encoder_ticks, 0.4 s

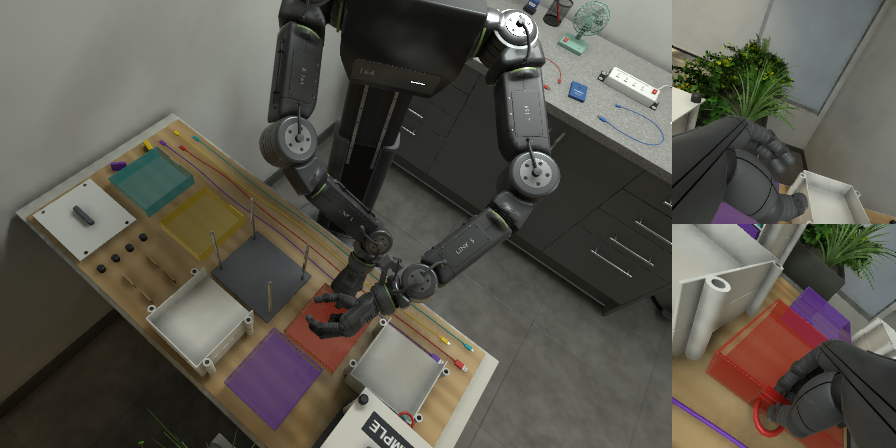R joints 66 2 -119 70 34 -69 129, 519 9 43, 6 8 -100, 88 -48 1, 3, tips 12 31 104, 17 47 105, 4 47 103, -9 36 47, -18 35 43. L joints 73 18 -100 61 -6 14 158, 630 -76 263, -16 -89 -42, -98 18 0, 28, tips 13 -19 104, 20 -59 105, 5 -60 105, -9 -34 55, -18 -33 50. Torso joints 945. Base. Camera 887 -103 1010, -52 4 -85, -14 98 14
2802,2069,690,2839,2438,1263,3516,3,12,31,104,17,47,105,4,47,103,-9,36,47,-18,35,43,2877,2250,915,2738,1975,2208,3845,28,13,-19,104,20,-59,105,5,-60,105,-9,-34,55,-18,-33,50,945,0,0,2048

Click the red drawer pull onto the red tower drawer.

2784,2058,687,2800,2439,1283,3507,0,18,65,83,16,31,97,4,32,96,-9,36,47,-18,35,43,2878,2243,914,2722,1976,2218,3848,28,13,-19,104,20,-60,105,5,-61,105,-9,-34,55,-18,-33,49,943,0,0,2048
